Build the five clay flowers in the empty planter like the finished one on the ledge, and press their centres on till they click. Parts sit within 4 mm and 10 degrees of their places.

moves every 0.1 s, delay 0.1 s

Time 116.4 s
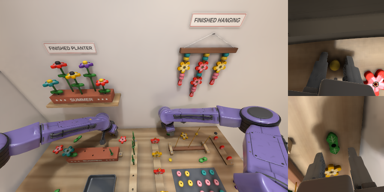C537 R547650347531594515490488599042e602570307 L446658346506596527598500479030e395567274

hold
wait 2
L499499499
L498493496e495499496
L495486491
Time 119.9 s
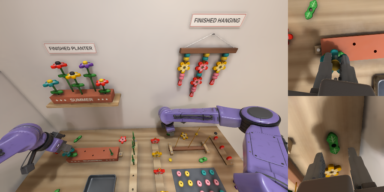C537 R547651347531594515490488599042e602570307 L400630307506596527598500479017e368573214

hold
hold
L499500498
L498500496
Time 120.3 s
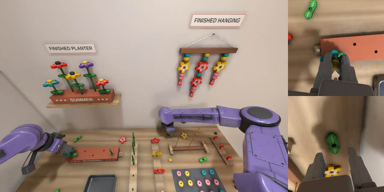C537 R547651347531594515490488599042e602570307 L400631307506596527598500479017e368573214

hold
L498500498500500500510
hold
hold
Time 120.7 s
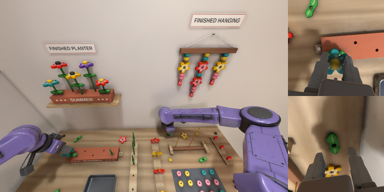C537 R547650347531594515490488599042e602570307 L400631306506596527598500479027e368574213

L500500500
L500499500499500500500
L500495499492500501500
L500491499485500503500e502476529
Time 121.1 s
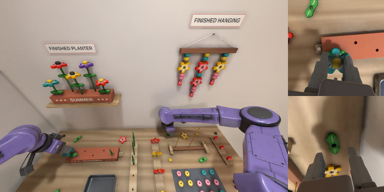C537 R547651347531594515490488599042e602570307 L399631306506596527598500479027e368574213

L501491499479501505500e505468542
L501494499478501505500
L501497500483500504500
hold
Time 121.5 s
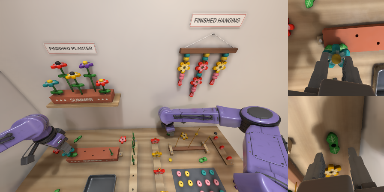C537 R547651347531594515490488599042e602570306 L399629306501600506598500479027e369565223

L500500499
L500500499499500500473
hold
hold
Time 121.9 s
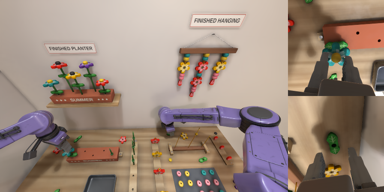C537 R547651347531594515490488599042e602570307 L400629306500600500598500479013e370562228

hold
L500501500
L500504500
L500507499
L500510500
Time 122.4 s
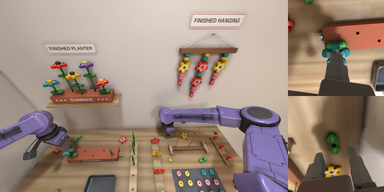C537 R547651347531594515490488599042e602570307 L399629306500600500598500479000e370562228

L500511500
L500510500
L499511499
hold
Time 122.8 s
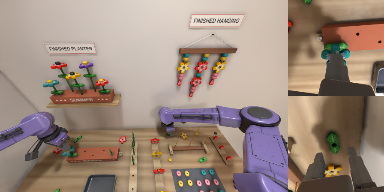C537 R547651347531594515490488599042e601570307 L399631306500600500598500479000e369563229

hold
hold
R498506501
R498511502
R499517502
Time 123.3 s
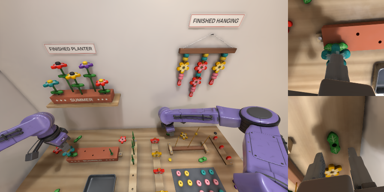C537 R547651347531594515490488599042e601571307 L399631306500600501598500479000e369563229

R499519502
R499516501
R498511501
hold
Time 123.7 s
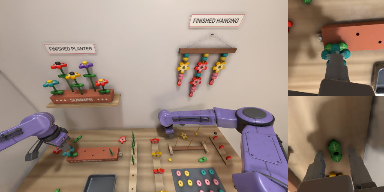C537 R547657347531594515490488599042e600572308 L399631306500600501598500479000e369563229

hold
R499501501
R499500501500500500460
R499500501500500500460
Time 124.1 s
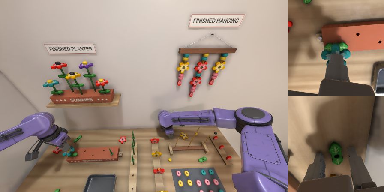C537 R547658347531594515490488599041e599573309 L399631306500600501598500479000e369563229

R499500501500500500472
hold
R499499501 L498509500
R498492501e503501498 L499506500
R497482500 L499504500
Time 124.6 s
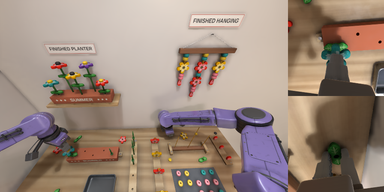C537 R547658347531594515490488599019e600573308 L399631306500600501598500479000e369563229

R494469495 L499503500
R490457488 L499502499
R482452476499501501500 L499501499
R474451466 L499500499
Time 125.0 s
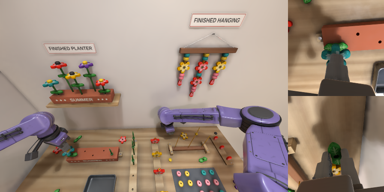C537 R545647345531594515490488599019e601570307 L400630306500600500598500479000e370562228

R466455457e486472503 L499498500
R461460452e478471507 L499495500
R458466450500501499500e469469510 L499489500500498500500
R458471451500501498500e465469511 L500484499500497500500
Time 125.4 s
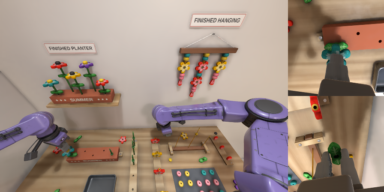C537 R535633332530594514491488599019e599561307 L400630306500600500598500479000e370562228

R469481464e472487511 L500486499
R482490479e486506509
R493497492499500500500e498522508
R497499497e502525507 L500498500500499500540
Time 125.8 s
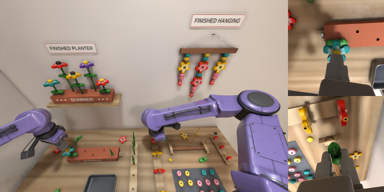C537 R526627321532594515491488599019e590555310 L400626306500600500598500482000e370561228

R486494487e488512509 L497490493499494500540
R469487473500500499500e467493512 L492480484499489500540
R453480462500500498500e447476512 L487471473499483500527
R445477458500501498500e435469509 L483468466500480500500
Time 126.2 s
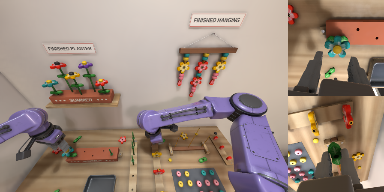C537 R520625316532594514491488599019e587560312 L398622303500600499599500489059e369561225

R441478460500501498500e430469504 L482466470500479500500
R439480464500501498500e428472499 L483464481500480501500
R436482470e426478494 L482465497500481501500
R433485475e427484490 L480468510500482501500
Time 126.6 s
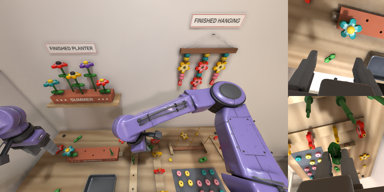C537 R502617304535593514491488599019e566550315 L393611295500600500599500511063e369566215

R430489481e429492487 L481476516500485500500
R428493487500501500500e430499484 L484484515500488500500
R427500496e433509484 L490491510
R427506505500500502500e437517483 L495496506
